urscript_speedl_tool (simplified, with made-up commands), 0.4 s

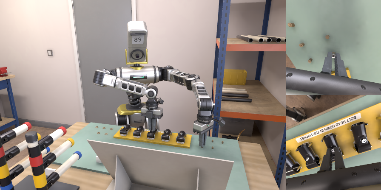R 41 512 1044, 0 100 0, 90 0 -43, 8. L 288 546 933, 0 100 0, -74 0 -68, 9. Base. Camera 582, -1 29 96, 100 2 0

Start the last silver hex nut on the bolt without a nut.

right: speedl(in_tool([-0.001, 0.000, 0.000, 0.00, 0.00, 2.20]), a=5)
right: rq_move(234)
left: speedl(in_tool([0.000, 0.000, 0.000, 0.00, 0.00, 0.00]), a=5)
left: rq_move(255)
set_base([0.000, 0.000, 0.000])
